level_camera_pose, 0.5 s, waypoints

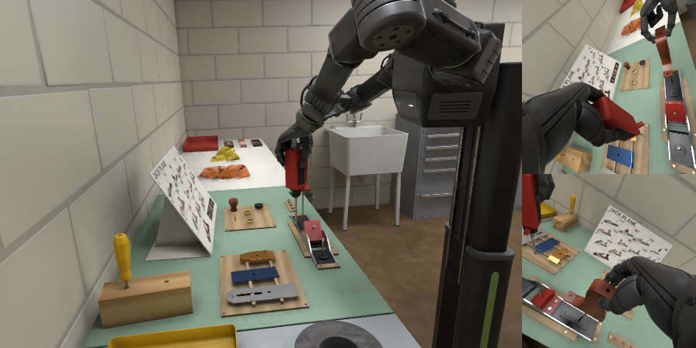R 130 256 1133, 2 97 -24, -99 -1 -11, 19, tips 12 23 104, 20 55 105, 5 55 105, -8 35 48, -18 34 44. L 85 219 894, 2 100 2, 73 0 -68, 35, tips 5 -15 104, 19 -61 105, 5 -64 105, -11 -63 103, -24 -58 92. Base. Camera 1357, -1 27 96, 100 3 0
R532564533502597476401499489019t500500500i500500500m500500500r500500500l500500500 L521555473502600502573500432035t500500500i500500500m500500500r500500500l500500500 B500500500

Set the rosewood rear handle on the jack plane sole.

R533566533503597476401500488005t501513497i499494498m500493497 L521554474502600502573500432020t509457481i498522492m499515495r500506499
